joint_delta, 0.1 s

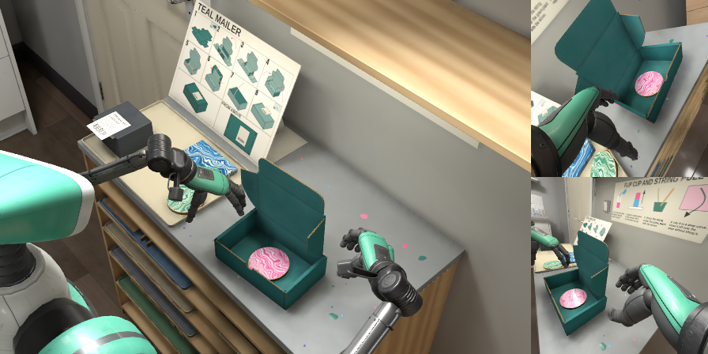R joints 45 31 -17 76 88 -70 -23, 598 -167 996, -5 57 -82, 77 54 33, 44, tips 15 17 124, 21 76 125, 4 76 125, -12 76 121, -28 78 109. L joints 33 37 -28 110 43 -77 9, 513 151 925, 0 0 -100, -88 48 0, 96, tips 15 12 123, 21 -106 124, 4 -107 125, -13 -107 121, -28 -105 102. Torso joints 285. Base. Camera -104 -717 2083, 47 53 -70, 75 -66 1

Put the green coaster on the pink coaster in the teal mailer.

R500500500500500500500501t500500500m500500500l500500500 L476514518519447483585500t500499500m500500500r500501500l500500500 B500500500
